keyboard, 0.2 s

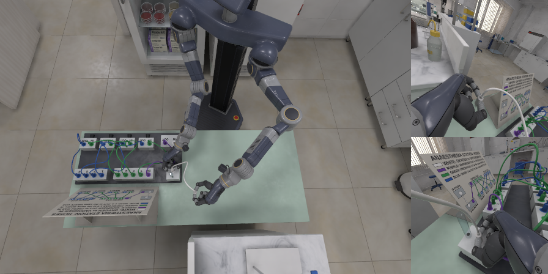R -130 1151 244, 12 72 -68, -98 -2 -19, 3, tips 19 34 106, 18 58 109, 7 45 63, -10 43 56, -22 42 51. L -11 942 105, -83 55 13, 15 0 99, 3, tips 19 -33 106, 20 -58 107, 7 -45 63, -10 -43 56, -22 -42 51. Base. Camera 1963, 4 93 36, 100 -4 0

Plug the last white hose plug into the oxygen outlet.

R> r1 x3 L> x3
